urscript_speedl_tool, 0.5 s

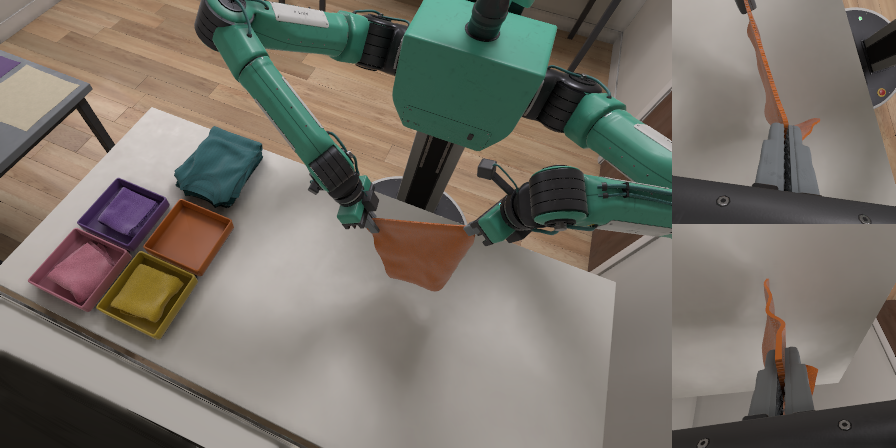R 123 811 465, 51 85 -14, 26 0 97, 3. L 293 665 383, -23 93 27, 77 1 63, 2. Base. Camera 1049, 3 86 50, 100 -4 0

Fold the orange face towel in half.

speedl(in_tool([0.026, 0.042, -0.062, 0.07, 0.50, 0.14]), a=5) # right
rq_move(247) # right
speedl(in_tool([-0.013, 0.041, 0.070, 0.20, 0.26, -0.43]), a=5) # left
rq_move(247) # left
set_base([0.000, 0.000, 0.000])
